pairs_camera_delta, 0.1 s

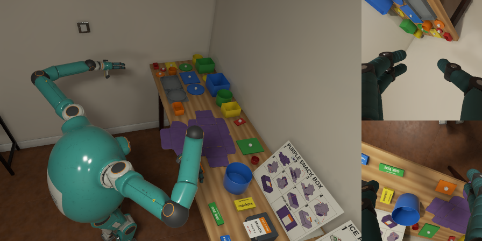R 43 223 1128, -5 72 69, -65 -55 52, 126, tips 0 -75 146, 12 74 147, -12 74 147. L -423 -376 1733, 64 -12 76, -76 0 65, 46, tips 0 32 145, 12 -31 147, -12 -31 147. Base. Camera 1241, 5 -72 -69

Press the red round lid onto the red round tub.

R: position x=+0 y=+0 z=+0 | L: position x=-37 y=+22 z=+35 rotation rx=-21.0 ry=-10.1 rz=-9.8 grip=+1 thumb thumb_x=+0 thumb_y=+0 thumb_z=+1 index index_x=+0 index_y=+0 index_z=+0 middle middle_x=+0 middle_y=+0 middle_z=+0
